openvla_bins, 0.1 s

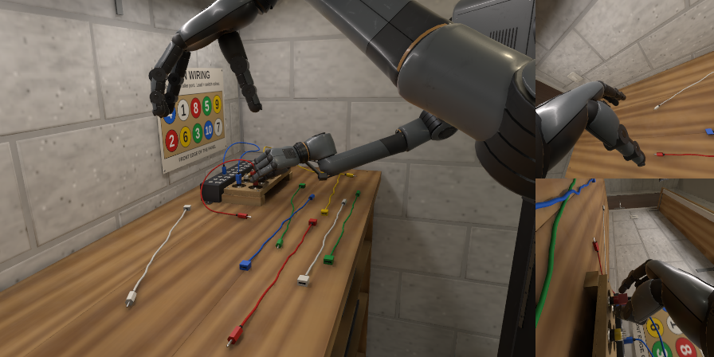R -31 -2 1123, -78 52 36, -50 -16 -85, 12, tips 16 26 124, 25 67 125, 6 43 71, -13 42 63. L -77 -100 506, 2 96 27, 100 -3 4, 96, tips 17 13 122, 29 -106 123, 6 -107 125, -18 -107 121. Base. Camera 1226, -2 -96 -27

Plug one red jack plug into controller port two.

128 128 128 128 128 128 31 128 128 128 128 128 128 128 128 128 128 128 128 128 128 128 128 128 128 255 128 128 128 128 128 128 128 128 128 128 128 128 128 128 128
